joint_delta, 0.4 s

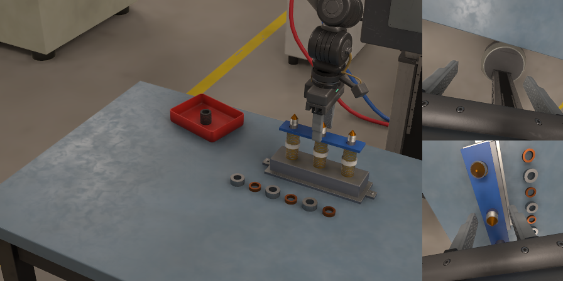R joints 119 12 -125 96 -59 25 -95, 547 -129 991, 0 0 -100, 100 -4 0, 53. L joints 136 36 -100 140 -72 37 -163, 347 215 1117, 0 0 -100, 0 -100 0, 110. Torso joints 715. Base. Camera 1846 272 1851, -74 -39 -55, -46 89 -1

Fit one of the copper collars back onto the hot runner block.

R557507501463465575455497 L499499500499500500499500 B500500500
